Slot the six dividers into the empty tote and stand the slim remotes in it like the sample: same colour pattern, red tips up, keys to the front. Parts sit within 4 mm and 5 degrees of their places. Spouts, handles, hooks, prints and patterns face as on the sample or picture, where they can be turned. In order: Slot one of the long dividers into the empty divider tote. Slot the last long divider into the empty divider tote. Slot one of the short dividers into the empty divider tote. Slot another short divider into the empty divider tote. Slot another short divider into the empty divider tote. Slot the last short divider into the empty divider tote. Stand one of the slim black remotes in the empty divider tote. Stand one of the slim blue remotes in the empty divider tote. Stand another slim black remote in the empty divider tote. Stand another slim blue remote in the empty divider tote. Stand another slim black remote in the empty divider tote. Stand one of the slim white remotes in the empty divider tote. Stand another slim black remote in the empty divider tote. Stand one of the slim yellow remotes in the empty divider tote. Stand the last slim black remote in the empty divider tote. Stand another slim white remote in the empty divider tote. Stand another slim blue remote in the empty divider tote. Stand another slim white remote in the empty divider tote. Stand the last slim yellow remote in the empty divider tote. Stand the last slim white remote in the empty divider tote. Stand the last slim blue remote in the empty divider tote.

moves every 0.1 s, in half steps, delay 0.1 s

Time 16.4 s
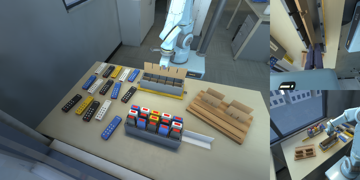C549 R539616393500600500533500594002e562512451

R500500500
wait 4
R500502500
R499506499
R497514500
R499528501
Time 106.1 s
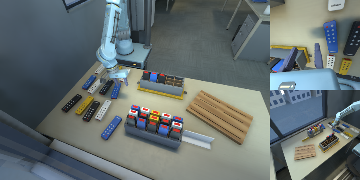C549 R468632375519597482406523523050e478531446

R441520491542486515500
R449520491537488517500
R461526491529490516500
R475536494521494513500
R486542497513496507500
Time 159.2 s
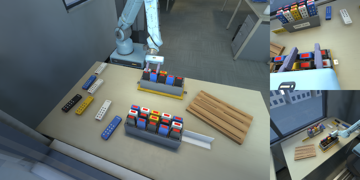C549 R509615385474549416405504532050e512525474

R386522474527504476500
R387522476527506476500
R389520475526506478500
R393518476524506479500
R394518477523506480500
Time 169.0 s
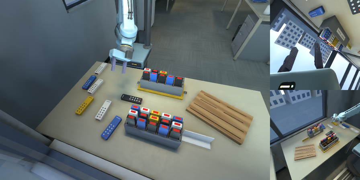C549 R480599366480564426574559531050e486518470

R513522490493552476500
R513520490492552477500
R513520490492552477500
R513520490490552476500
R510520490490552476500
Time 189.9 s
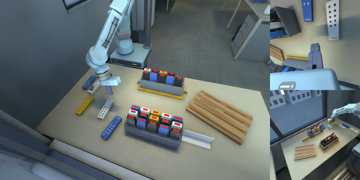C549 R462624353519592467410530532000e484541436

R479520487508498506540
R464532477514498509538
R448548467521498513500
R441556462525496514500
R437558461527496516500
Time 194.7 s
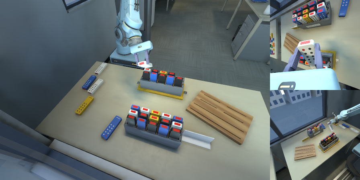C549 R503592372514567427407534513039e492516479

R531496509487500510500
R537496509486500508500
R555496513481502512500
R573494518474504519500
R589492522470506526500
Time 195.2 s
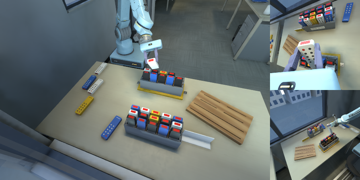C549 R514591375507556417404526510039e488515479

R586492519467508526500
R585490521467510526500
R585490524466514525500
R583490522466518522500
R583492522467520518500e605550510
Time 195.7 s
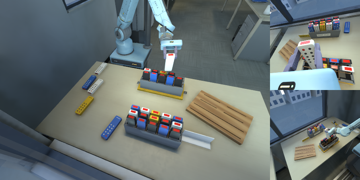C549 R537588381489529405401505513039e507521479

R573496521469520514500
R563502519472520508500
R541520505480516503500
R524544493489510500500
R504554484494506500500
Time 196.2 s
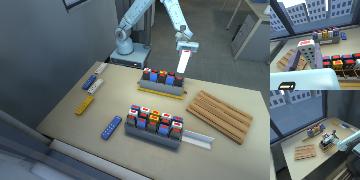C549 R556589386470502405405500530039e531535480

R497556483
R496540487
R496524493
hold
R500502500
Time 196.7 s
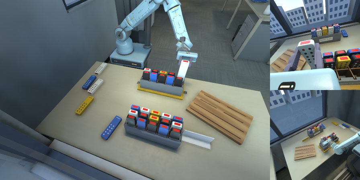C549 R556601382467500406406501533039e538543476

hold
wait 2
R500500500500500503500
R500502497501500504500
R500508497501500504500
R499514499503500503500
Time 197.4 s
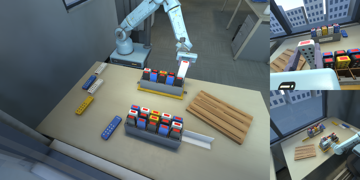C549 R556601382467500406406499533039e539544476

R500526500
R500538500501500501500
R500548500
R500556500
R500556500
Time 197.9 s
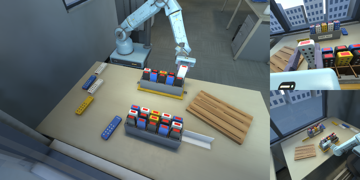C549 R556610382467501406406497533039e542549474

R500554500
R500544500
R500534500
R500520500
R500510500
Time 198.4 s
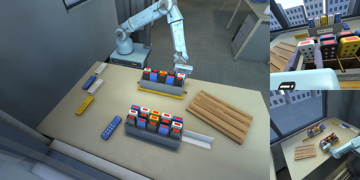C549 R556622382467500406406497533039e547557471

hold
R500502500
hold
hold
R500502500500500500512
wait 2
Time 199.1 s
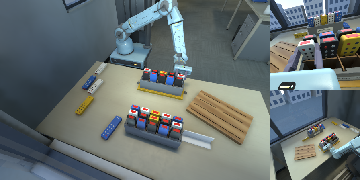C549 R556624382467500406406497533039e548558470

hold
R503498500
R503492500
R501476501
R500456503
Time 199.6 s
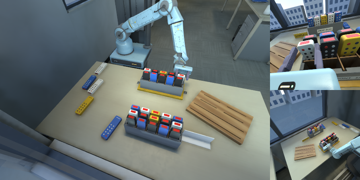C549 R556623382467500406406497533051e547558470

R492438500503500497500
R480428494504500493500
R459432484511498486500
R437454475519498476500
R418478465524498468500
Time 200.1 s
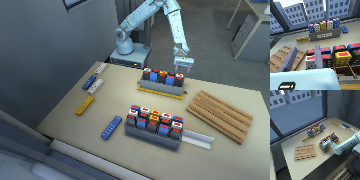C549 R552608380468506405405501532051e537544473

R409500461527496462500
R406514461529496461500
R407518462529496461500
R413516462529494461500
R416516462530494462500
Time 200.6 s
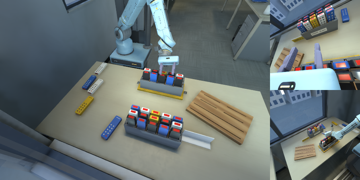C549 R528607370479539410409525532051e511529465

R417516464529494464500
R418516465530492465500
R421512468530490468500
R425512467529488472500
R431512469527488476500
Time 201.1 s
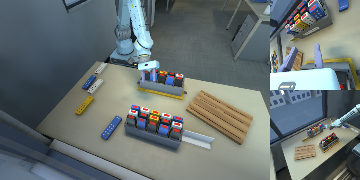C549 R505611361502565424418544536051e488524458

R437510472527488479500
R441510477527488485500
R439512478531488492500
R437518478534490500500
R434526475538492508500
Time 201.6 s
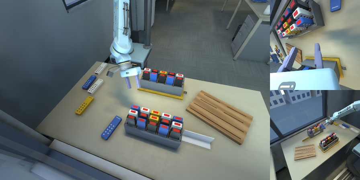C549 R488614353521581445422547540051e482529449

R433542468539494515500
R433564454539498523500
R440582447535500527500
R451590444528502529500
R464582451519504526500
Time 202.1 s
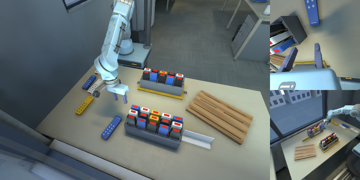C549 R470628343508597477415519549051e483550428

R481566460512502519500
R489544474506500511500
R496526487501500504500
R500508494
hold
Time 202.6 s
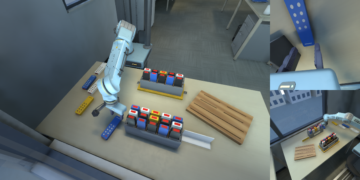C549 R464644334493599488415500552051e484571416

R500500500
hold
hold
hold
R500502500
R500508500
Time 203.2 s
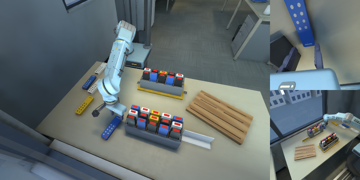C549 R464644333493599487415501552051e483571416

R500520500
R500530500
R501534499
R503532497
R504524499500502500500
